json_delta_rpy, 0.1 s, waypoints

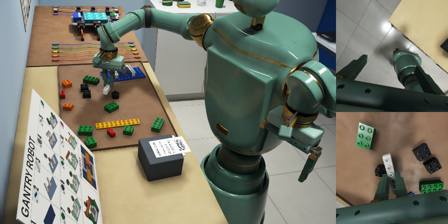R 419 -410 882, 1 1 -100, 72 -69 1, 15. L 360 355 1058, 0 0 -100, 9 -100 0, 110. Base. Camera 943 635 1563, -52 -64 -57, -81 58 9

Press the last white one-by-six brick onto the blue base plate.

{"right": {"position": {"x": -47.2, "y": -26.6, "z": -0.4}, "rotation": {"roll": 0.2, "pitch": 0.5, "yaw": -19.5}, "grip": 0.00}, "left": {"position": {"x": -0.2, "y": 0.4, "z": -0.3}, "rotation": {"roll": 0.1, "pitch": 0.0, "yaw": 0.0}}, "base": {"forward": -0.1, "left": -0.3, "turn_left": 0.0}}
